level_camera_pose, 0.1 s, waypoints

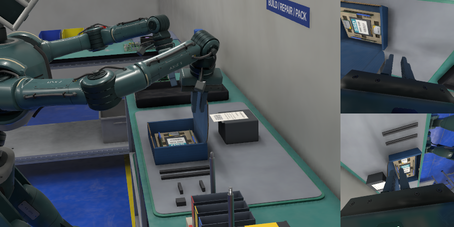R 50 488 1538, -11 93 35, -99 -7 -13, 13. L -18 512 1920, 20 96 -17, 0 18 98, 22. Base. Camera 684, -2 31 95, 100 6 0
R513622634489593535401493487013 L496628730520596483500518598022 B500500500

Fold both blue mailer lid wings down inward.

R520620636493587549401499488013 L499627729521595476523519595022
